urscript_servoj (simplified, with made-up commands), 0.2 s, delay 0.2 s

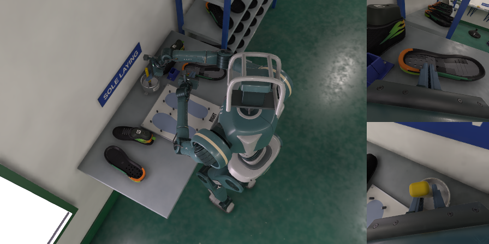R joints 70 4 -66 48 -108 55 -19, 662 49 104, 36 50 -79, 81 -58 0, 21. L joints 31 1 -49 76 -131 36 -29, 515 -166 38, 40 -81 -43, -90 -44 -1, 2. Torso joints 415. Base. Camera -275 602 1715, 33 -27 -90, -72 -69 -6
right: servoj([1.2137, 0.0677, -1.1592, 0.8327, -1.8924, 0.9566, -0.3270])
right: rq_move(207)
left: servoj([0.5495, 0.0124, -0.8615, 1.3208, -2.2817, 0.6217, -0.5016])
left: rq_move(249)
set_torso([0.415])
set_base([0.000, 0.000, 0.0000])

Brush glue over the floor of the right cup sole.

right: servoj([1.2590, 0.0793, -1.1511, 0.8650, -1.8821, 1.0054, -0.2957])
right: rq_move(255)
left: servoj([0.5493, 0.0113, -0.8646, 1.3090, -2.2871, 0.6309, -0.4981])
left: rq_move(241)
set_base([0.000, 0.000, 0.0001])
